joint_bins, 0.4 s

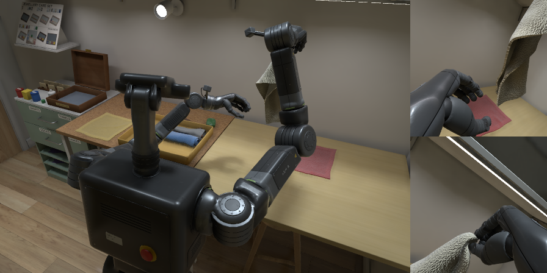R joints 104 17 -26 79 20 -94 26, 646 -207 1321, 62 -1 -78, 78 -12 62, 0, tips 16 39 124, 20 55 127, 4 45 123, -12 47 121, -28 49 109. L joints 70 11 -35 78 69 -50 35, 644 -67 1047, -2 -86 -51, -93 21 -32, 37, tips 16 -21 124, 21 -73 125, 4 -73 125, -12 -75 122, -28 -77 110. Torso joints 206. Base. Camera -392 -356 1602, 77 35 -54, 41 -91 -1

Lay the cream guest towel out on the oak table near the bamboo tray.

128 129 126 128 130 128 129 0 128 128 128 128 128 128 128 128 128 128 128 128 128 128 128 129 114 127 116 118 132 154 105 127 132 129 128 125 128 128 127 128 128 128 128 128 128 128 128 128 128 128
